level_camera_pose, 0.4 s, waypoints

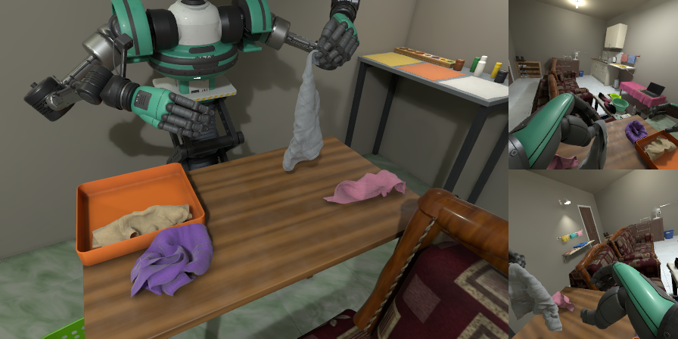R -109 271 607, 81 48 33, 50 -26 -83, 50, tips 15 15 124, 21 79 125, 4 79 126, -13 80 122, -28 82 109. L 151 186 741, -61 66 -43, -37 25 90, 0, tips 16 -43 122, 21 -57 125, 4 -56 124, -13 -53 122, -28 -54 109. Base. Camera 541, 0 56 83, 100 -1 0
R473568402581548533550474417050t500500500i500500500m500500500r500500500l500500500 L538546435439566457463525590000t500500500i500500500m500500500r500500500l500500500 B500500500

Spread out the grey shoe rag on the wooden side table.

R480582405584542534547477415050 L532543432446572457463525590000t501494497i499505498m500501499
